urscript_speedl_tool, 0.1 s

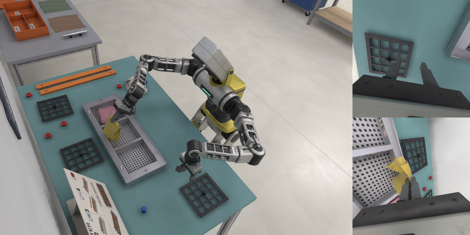R -235 1113 989, -59 71 -38, -60 -71 -38, 4. L 166 1145 701, 0 100 0, -54 0 84, 50. Base. Camera 1267, 7 73 68, 100 -9 0

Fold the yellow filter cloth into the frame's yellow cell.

speedl(in_tool([0.006, 0.016, 0.005, 0.52, 0.01, 0.01]), a=5) # right
rq_move(251) # right
speedl(in_tool([0.000, 0.000, 0.000, 0.00, 0.00, 0.00]), a=5) # left
rq_move(139) # left
set_base([0.000, 0.000, 0.00])
